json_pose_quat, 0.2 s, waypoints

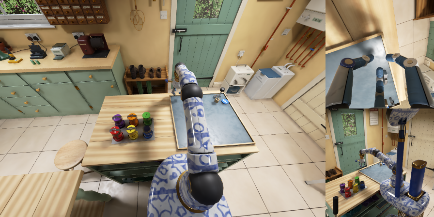R 741 -27 87, 16 -2 -99, 68 -73 13, 34, tips 0 -25 147, 22 12 147, -22 13 146. Base. Head -4 50. Camera 17 147 743, 64 -5 -77, -8 -100 0
{"arm": {"position": [0.741, -0.027, 0.087], "rotation": [0.040, 0.926, 0.368, 0.073], "gripper": 0.034, "thumb": [0.000, -0.025, 0.147], "index": [0.022, 0.012, 0.147], "middle": [-0.022, 0.013, 0.146]}, "base": [0.000, 0.000, 0.000], "head": [-0.077, 0.871]}

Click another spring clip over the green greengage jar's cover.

{"arm": {"position": [0.741, -0.029, 0.087], "rotation": [0.039, 0.926, 0.368, 0.073], "index": [0.021, 0.012, 0.147]}, "base": [-0.001, -0.041, 0.000]}
